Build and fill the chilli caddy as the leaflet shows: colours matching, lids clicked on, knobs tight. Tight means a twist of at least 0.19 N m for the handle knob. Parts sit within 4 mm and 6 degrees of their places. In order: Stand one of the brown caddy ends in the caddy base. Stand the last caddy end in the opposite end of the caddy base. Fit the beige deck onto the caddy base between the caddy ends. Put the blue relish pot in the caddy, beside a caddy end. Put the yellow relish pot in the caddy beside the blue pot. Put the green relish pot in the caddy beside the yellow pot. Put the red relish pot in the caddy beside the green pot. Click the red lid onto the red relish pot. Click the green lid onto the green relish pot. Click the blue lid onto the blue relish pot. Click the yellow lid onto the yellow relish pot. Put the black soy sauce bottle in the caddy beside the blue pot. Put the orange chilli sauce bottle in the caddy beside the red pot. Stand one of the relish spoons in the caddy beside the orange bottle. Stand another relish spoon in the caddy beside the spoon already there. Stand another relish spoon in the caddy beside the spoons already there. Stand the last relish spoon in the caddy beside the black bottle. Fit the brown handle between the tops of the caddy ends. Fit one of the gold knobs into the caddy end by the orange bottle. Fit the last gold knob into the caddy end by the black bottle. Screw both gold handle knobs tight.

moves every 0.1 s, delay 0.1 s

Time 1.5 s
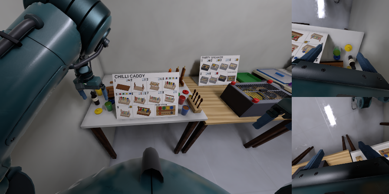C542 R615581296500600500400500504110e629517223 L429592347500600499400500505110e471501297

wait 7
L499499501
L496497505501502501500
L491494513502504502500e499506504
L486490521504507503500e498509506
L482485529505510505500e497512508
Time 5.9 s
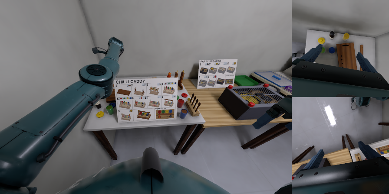C542 R615581296500600500400500504110e629517223 L431580392448585512509492599110e462539310

L499499501501501500500
L496500505502502500500
L493501509503504501500
L489501515504506502500
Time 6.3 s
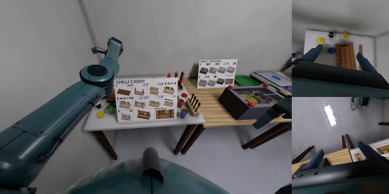C542 R615581296500600500400500504110e629517223 L429580394448584516512489599110e462539310

Re500501500 L485501519506509503500e492508502
L481499524508511505500e492511503
L479497528509513507500e490513501
L478495532510516508500e488511503
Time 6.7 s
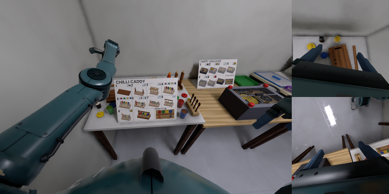C542 R615582296500600500400500504110e629517223 L422580403446578532528480594110e457543311

L478493535511518510500e487514501
L478489537513519513500e486516501
L480486537513521516500e485519499
L484483537513523519500e484519499
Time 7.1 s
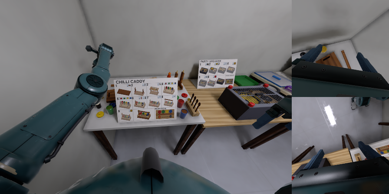C542 R615581296500600500400500504110e629517223 L413575418446560559556473578110e451549312

L490481535514524521500e484521499
L498480532514524523500e484521497
L505480528514525525500e483522496
L513481523514525526500e482523495
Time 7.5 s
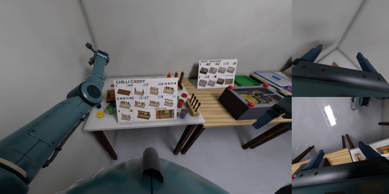C542 R615581296500600500400500504110e629517223 L411567432457530585586485549110e444557311

L520480518514524527500e482520495
L526479514514523528500e483514496
L530478510513521528500e484507497
L533481505512520527500e485504499
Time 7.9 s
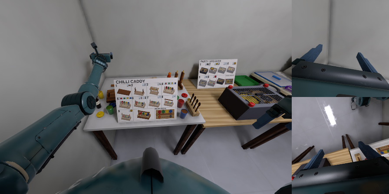C542 R615581296500600500400500504110e629517223 L421558438482499598597516518110e437563309

L535485502510519525500
L533492499509518524500
L531500496507517522500
L528506493506516520500
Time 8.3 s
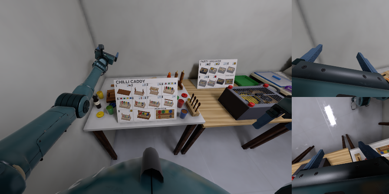C542 R615581296500600500400500504110e629517223 L435555438511485598588548498110e431563309

L525509492505514518500
L520511491504513516500e489499498
L517513491503512514500e489498498
L512513491502510512500e491499499
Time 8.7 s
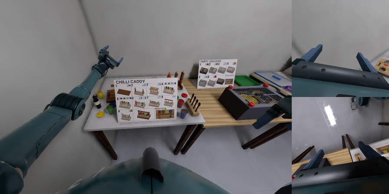C542 R615581296500600500400500504110e629517223 L445559434534484593572568486110e427563308

L510511493501508509500e494500499
L507508494501506507500e495500499
L504506496501504504500e497499498
L502503498
